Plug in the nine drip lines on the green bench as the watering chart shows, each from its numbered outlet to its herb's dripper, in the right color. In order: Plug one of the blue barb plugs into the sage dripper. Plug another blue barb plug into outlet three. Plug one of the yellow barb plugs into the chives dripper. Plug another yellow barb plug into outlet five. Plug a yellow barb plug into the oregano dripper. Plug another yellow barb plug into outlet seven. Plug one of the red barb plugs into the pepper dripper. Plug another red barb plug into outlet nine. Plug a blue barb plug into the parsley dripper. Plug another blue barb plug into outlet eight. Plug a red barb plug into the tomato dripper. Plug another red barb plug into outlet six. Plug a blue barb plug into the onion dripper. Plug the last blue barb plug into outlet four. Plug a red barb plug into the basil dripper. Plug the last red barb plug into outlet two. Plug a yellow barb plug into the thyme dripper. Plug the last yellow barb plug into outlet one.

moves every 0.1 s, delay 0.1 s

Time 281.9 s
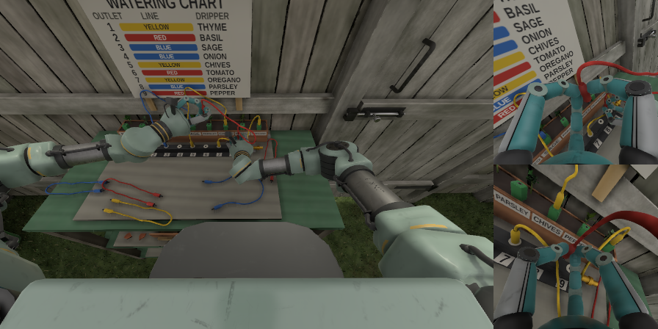C553 R499631390494529595600499507004t500480645i505502647m496501647e568588322 L467584381560504580579481442008t500526631i505502632m496500632e377562294 E500553

R522514503 L492501514500496502500t500487493i476508476m522511476
R516508500 L497499505500498501500t500491496i480506482m519509482
R511504499 Lt500492497i481506483m518508483
hold
hold
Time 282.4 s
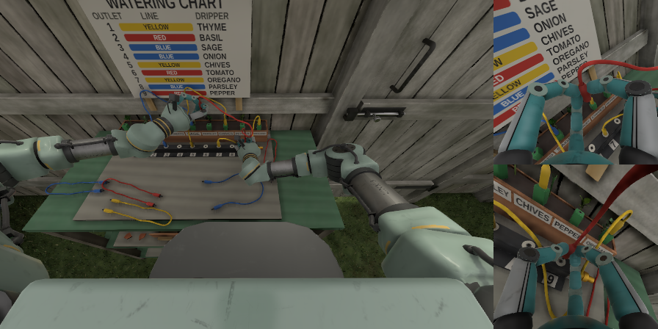C553 R507636391494529595600499507004t500480645i505502647m496501647e572589321 L463585388553505585584484449008t500526631i505502632m496500632e379561296 E500553

Lt500491496
hold
hold
hold
hold
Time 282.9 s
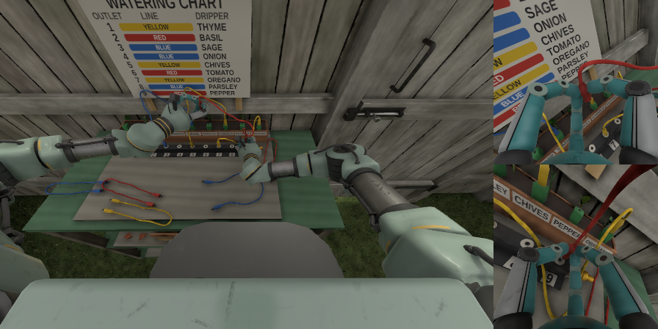C553 R507636391494529595600499507004t500480645i505502647m496501647e573589321 L463585388553505585584484449008t500526631i505502632m496500632e379561297 E500553

L503498498
hold
L503498499
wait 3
R499501498502500499500
R497504497503500499500
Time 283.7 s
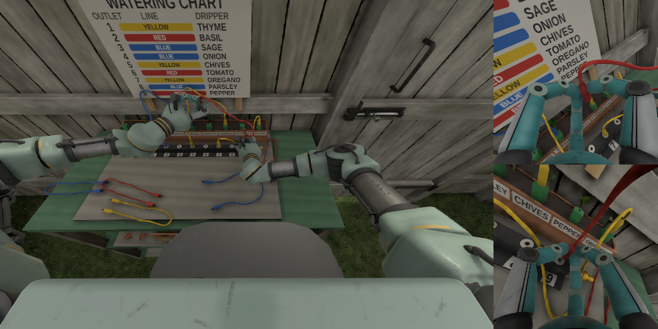C553 R507636391494529595600499507004t500480645i505502647m496501647e573589321 L464585388553505585584484449008t500526631i505502632m496500632e379561297 E500553

R497507498
R498507500
R500506501
R501506500
hold
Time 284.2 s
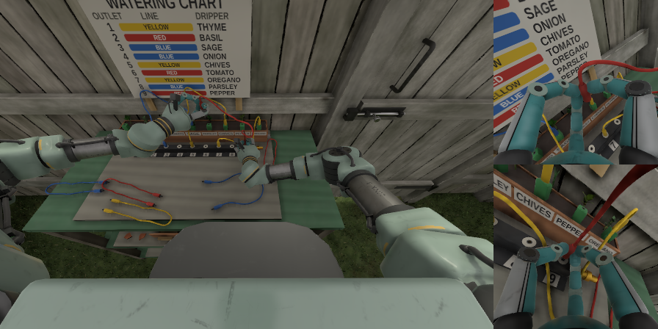C553 R506639392494527596600498507004t500480645i505502647m496501647e571591320 L464585388553505585584484449008t500526631i505502632m496500632e379561297 E500553

hold
hold
hold
R501503499
R501505499
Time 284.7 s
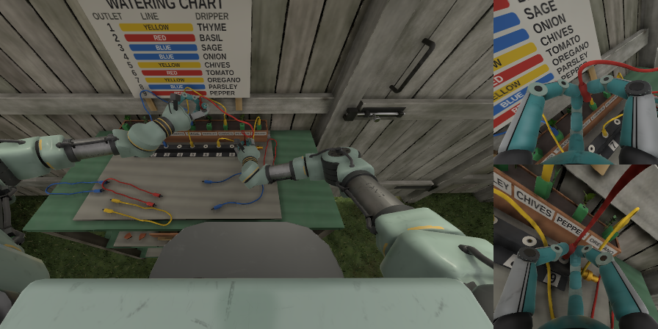C553 R506639392494527596600498507004t500480645i505502647m496502647e570591320 L464585388553505585584484449008t500526631i505502632m496500632e379561297 E500553

hold
R501505498
hold
hold
R502501499
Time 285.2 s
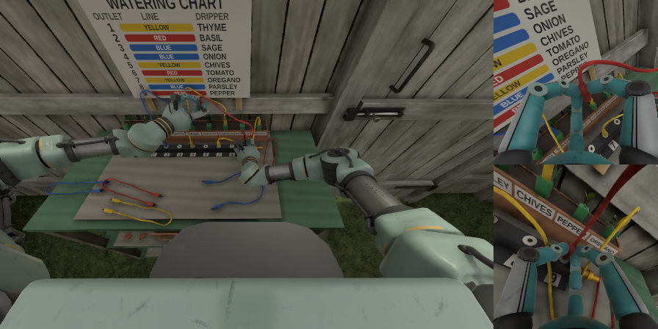C553 R506640392494526596600498507004t500480645i505502647m496502647e570592321 L464585389553505585584484449008t500526631i505502632m496500632e379561297 E500553

R501498499
hold
hold
hold
Rt500515491i470484473m530484472
Rt500481499i502502499m499502498
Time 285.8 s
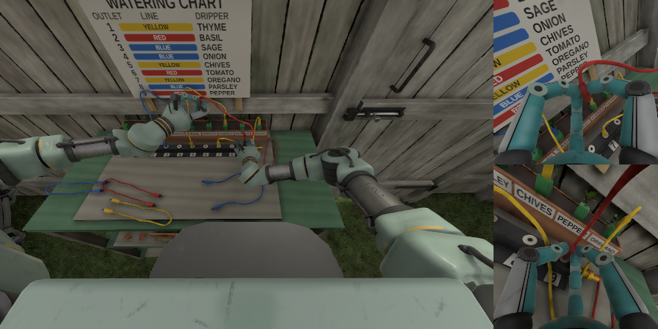C553 R506640392494527596600498507004t500480645i505502647m496501647e570591320 L464585388553505585584484449008t500526631i505502632m496500632e379561297 E500553

Rt500483498m499502499
Rt500482498
R501498498t500492501i499502500 L501498498
Rt500501503
Rt500505503
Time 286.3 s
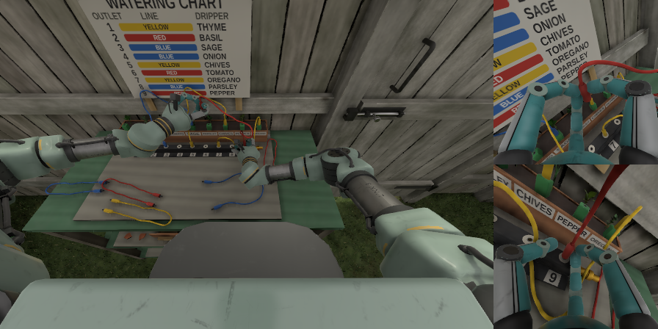C553 R506640392494527596600498507021t500460643i508504647m494503646e570591320 L464585388553505585584484449008t500526631i505502632m496500632e379561297 E500553

Rt500505502
Rt500503501
hold
hold
hold
R502498500496502500500
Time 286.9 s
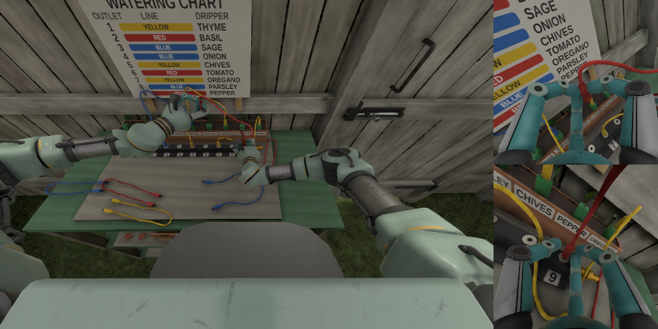C553 R506640391494527596600498507017t500466646i508504647m494503646e570591320 L464585388553505585584484449008t500526631i505502632m496500632e379561297 E500553

R502497501490504501500
R502495502479508503500e495479510
R501494502470511504500e491470514
R500493502463513504500
R499494501459514504500
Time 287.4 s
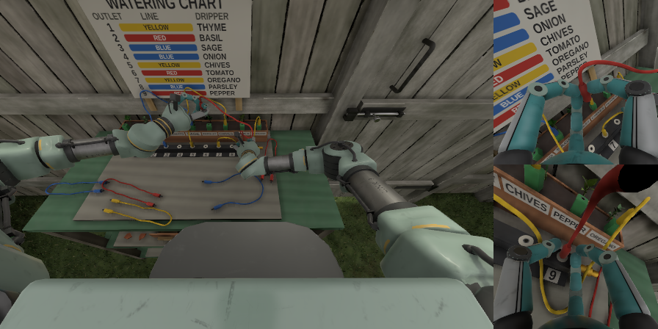C553 R507640392501546589600501498017t500466646i508504647m494503646e570587322 L464585388553505585584484449008t500526631i505502632m496500632e379561297 E500553

R498494500458514505500
R497493500459514505500
R496494499464512505500
R495494499472509504500
R496496498482506503500
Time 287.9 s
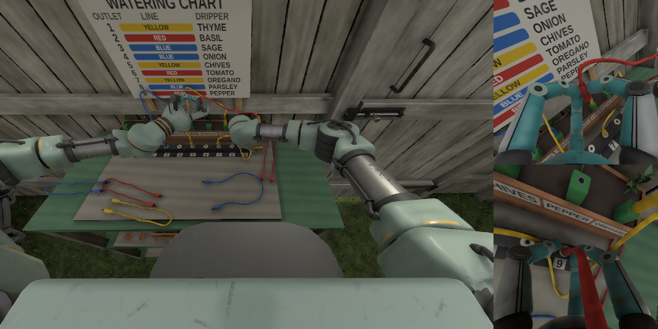C553 R507640393511584553598501480017t500466646i508504647m494503646e562575327 L464585388553505585584484449008t500526631i505502632m496500632e379561297 E500553

R498497498490503502500
hold
hold
hold
hold
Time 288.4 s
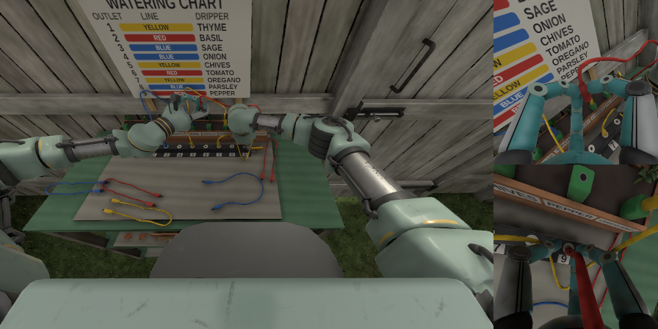C553 R506639392510590542597500476017t500466646i508504647m494503646e557572328 L464585388553505585584484449008t500526631i505502632m496500632e379561297 E500553

hold
R500499499t500504500i495498499m503498500
Rt500505500m504498500
Ri494498499
Rt500505500i494497499m502500499
Rt500504500i493497499
R500498499t500505500
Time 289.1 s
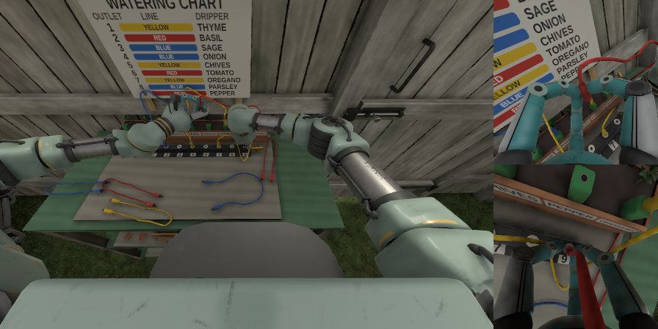C553 R506639392510590542597500476012t500472646i507503648m494503648e557572328 L464585388553505585584484449008t500526631i505502632m496500632e379561297 E500553

Rt500505500
Rt500500501
Rt500514494i477488484m521489486
Rt500527485i463479465m535481468
Rt500536476i456476447m543477451
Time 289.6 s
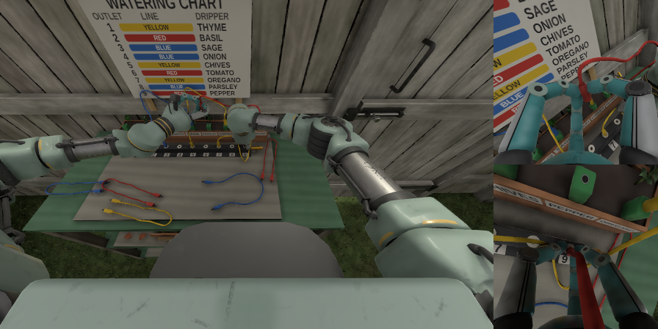C553 R505639392510590542597500476008t500477647i504502649m493503648e557572328 L464585388553505585584484449008t500526631i505502632m496500632e379561297 E500553

R501498498i457476448m543477452
Rt500533478
Rt500532479
hold
hold
R501499498
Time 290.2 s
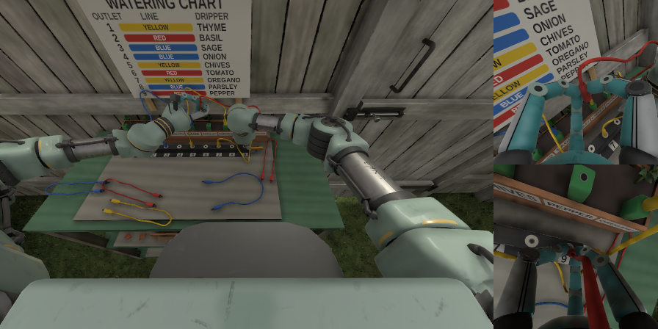C553 R506640392511590542597500476004t500480644i503502648m494503647e557572328 L464585388553505585584484449008t500526631i505502632m496500632e379561297 E500553

R501501497
R501505497
R501508497
R501511498
R501513498t500531480
R501514497
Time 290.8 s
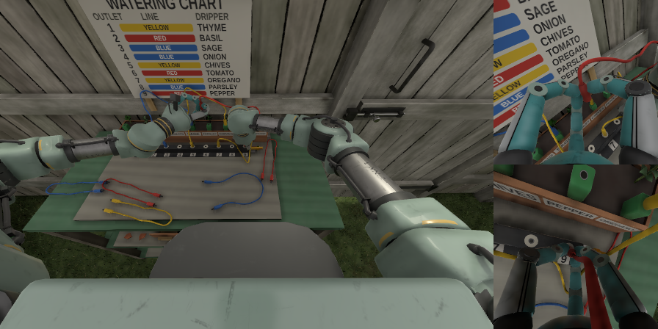C553 R506640393511590543597500476004t500481644i503502648m494503647e557573328 L464585388553505585584484449008t500526631i505502632m496500632e379562297 E500553

R500515496
R500514497
hold
R501512499
Rm541476453
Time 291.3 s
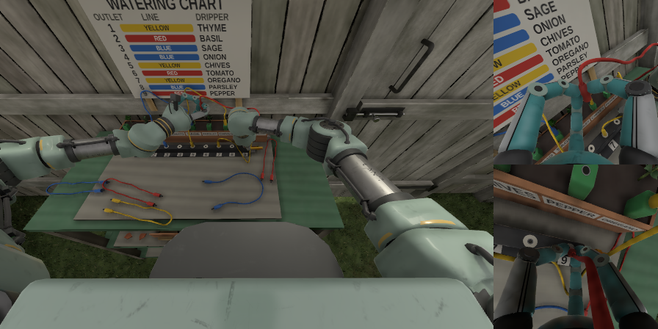C553 R506642393510589544597500476004t500481644i504502648m495503647e556574328 L464585389553505585584484449008t500526631i505502632m496500632e379562298 E500553

R502510498
R502510497
R502509497
R501507497
R501504497
R501501497
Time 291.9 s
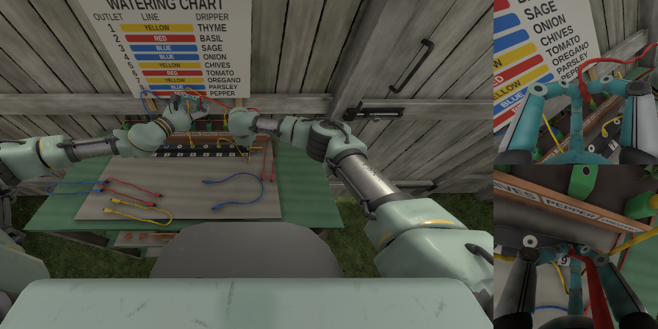C553 R506642393510589543597500476004t500481644i504502648m495503647e556574328 L464585389553505585584484449008t500526631i505502632m496500632e379562298 E500553

R501500497
hold
hold
hold
R501497497
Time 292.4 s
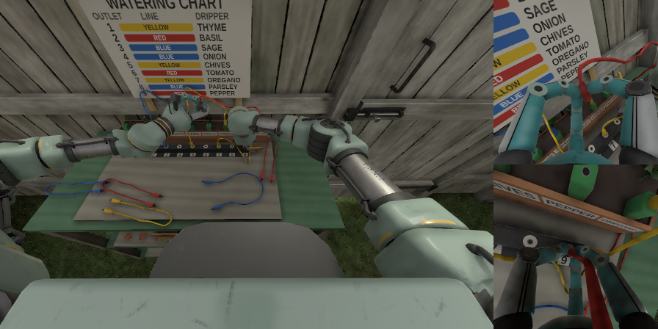C553 R506641392511590543597500476004t500481644i504502648m495503647e557574327 L464585388553505585584484449008t500526631i505502632m496500632e379561297 E500553

R501494497
hold
R501494497
hold
hold
